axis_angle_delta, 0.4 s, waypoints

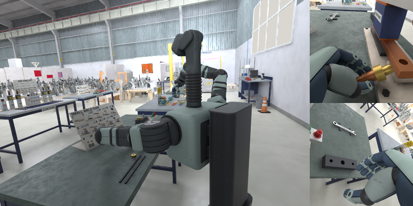R 508 -409 314, 1 -1 -100, 98 -20 1, 40, tips 12 13 104, 18 66 105, 4 66 105, -10 67 102. L 582 -13 31, -50 -60 -63, -75 66 -2, 13, tips 11 -24 104, 20 -49 105, 6 -51 105, -8 -36 47. Base. Camera -340 565 518, 74 -65 -19, -67 -74 -6

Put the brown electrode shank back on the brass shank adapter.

right position: 0.0 0.0 0.0; rotation: -0.99 -0.10 0.01 0.1; gripper: 4.1; thumb: 0.0 0.1 0.0; index: 0.0 0.0 0.0; middle: 0.0 0.0 0.0; ring: 0.0 0.0 0.0
left position: 0.4 1.3 2.3; rotation: 0.49 -0.86 -0.11 14.9; gripper: 0.0; thumb: 0.4 -1.9 -0.6; index: -0.2 0.9 -0.3; middle: -0.1 0.8 -0.3; ring: 0.0 0.0 0.0
base: 0.0 0.0 0.0
